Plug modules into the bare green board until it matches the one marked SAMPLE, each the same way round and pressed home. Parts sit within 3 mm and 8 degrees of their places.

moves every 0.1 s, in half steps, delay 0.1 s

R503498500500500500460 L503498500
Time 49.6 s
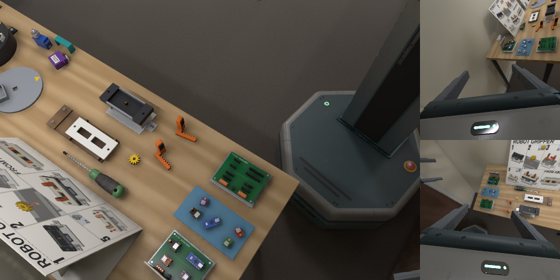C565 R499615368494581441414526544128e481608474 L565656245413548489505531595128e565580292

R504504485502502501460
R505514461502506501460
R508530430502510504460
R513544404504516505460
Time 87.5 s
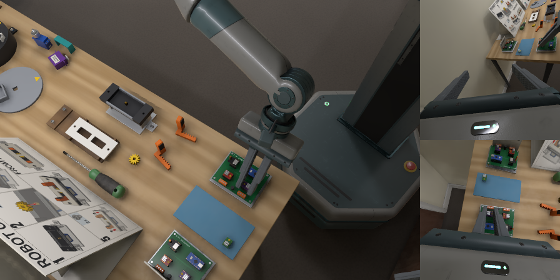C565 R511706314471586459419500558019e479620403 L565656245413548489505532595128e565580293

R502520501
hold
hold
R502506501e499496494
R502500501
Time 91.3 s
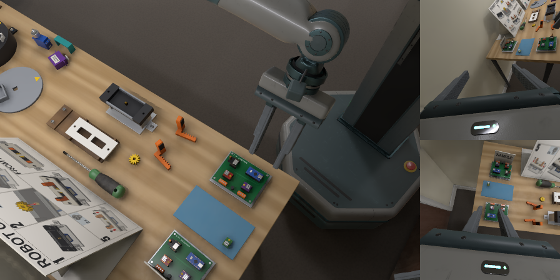C565 R520677321471587459419500558045e475605401 L565656244413548489505531595128e565580293

done
